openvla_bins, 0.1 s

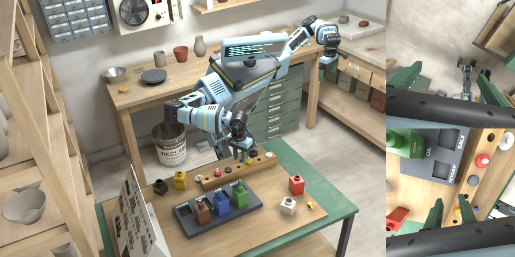R 215 138 1594, 10 81 58, -79 -29 54, 30. L 755 -302 1945, 10 81 58, -78 43 -46, 110. Base. Camera 1238, -10 -81 -58

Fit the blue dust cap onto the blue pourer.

131 125 147 126 116 120 71 128 128 128 128 128 128 255 128 128 128
